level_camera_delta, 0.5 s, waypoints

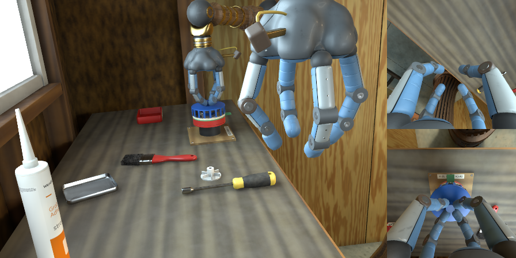R 19 315 1203, 1 100 0, -65 1 -76, 17, tips 0 -21 177, 18 1 175, 0 15 173, -18 1 175. L 134 184 479, 0 100 0, -100 0 -7, 56, tips 0 38 179, 38 0 179, 0 -38 179, -38 0 179. Base. Camera 1383, -3 32 95, 100 9 0

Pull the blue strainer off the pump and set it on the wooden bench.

R499489499500500501485t500524484i472499479m500475481r530499478 L500500500500500500501t500500500i500500500m500500500r500500500 B500500500
